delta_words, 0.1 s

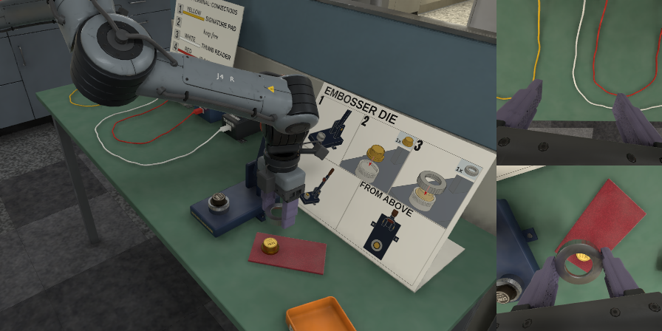R 65 560 650, 0 100 0, 56 0 -83, 57. L -451 460 1292, 10 99 -2, 54 -7 -84, 94. Base. Camera 655, 0 56 83, 100 0 0

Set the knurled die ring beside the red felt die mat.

R right 42 down 11 near 27 cw 8 close 9 L right 0 B500500500
